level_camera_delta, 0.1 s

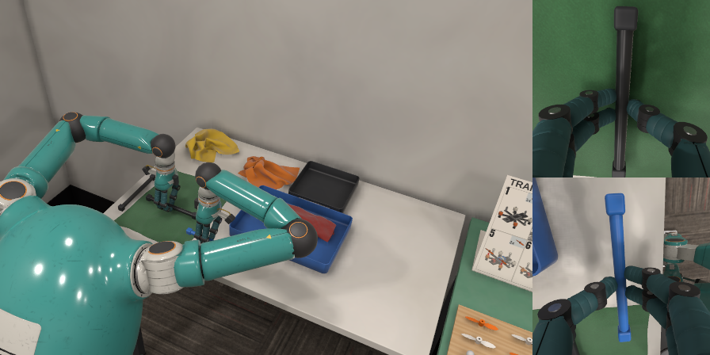R -114 1099 1043, -1 100 -2, -48 -2 -88, 6, tips 0 -12 145, 12 11 147, -12 11 146. L -261 1137 1224, 0 100 1, 45 -1 89, 9, tips 0 14 145, 12 -12 146, -12 -12 146. Base. Camera 1163, 3 64 77, 100 -5 0

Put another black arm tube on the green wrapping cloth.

R500500500500500500494t500514493i500488495m500489496 L500502500500500500491t500486494i500510496m500510496 B500500500
